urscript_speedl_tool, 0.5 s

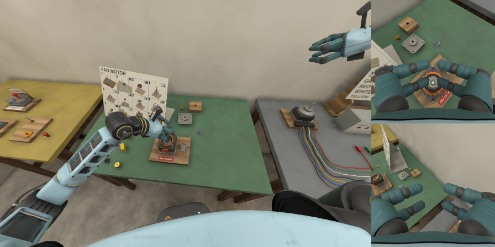R 446 204 478, -58 57 58, 71 0 70, 30, tips 19 -23 109, 19 23 109, -19 23 109, -19 -23 109. L -71 452 322, 58 68 45, 61 0 -79, 10, tips 19 13 109, 19 -13 109, -19 -14 109, -19 14 109. Base. Camera 1441, 0 79 61, 100 0 0

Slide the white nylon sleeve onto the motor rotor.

speedl(in_tool([0.000, 0.000, 0.000, 0.00, 0.00, 0.00]), a=5) # right
rq_move(185) # right
set_thumb([0.000, 0.000, 0.000]) # right
set_index([0.000, 0.000, 0.000]) # right
set_middle([0.000, 0.000, 0.000]) # right
set_ring([0.000, 0.000, 0.000]) # right
speedl(in_tool([-0.013, -0.001, 0.011, 0.00, 0.01, 0.00]), a=5) # left
rq_move(230) # left
set_thumb([0.000, 0.000, 0.000]) # left
set_index([0.000, 0.000, 0.000]) # left
set_middle([0.000, 0.000, 0.000]) # left
set_ring([0.000, 0.000, 0.000]) # left
set_base([0.000, 0.000, 0.000])
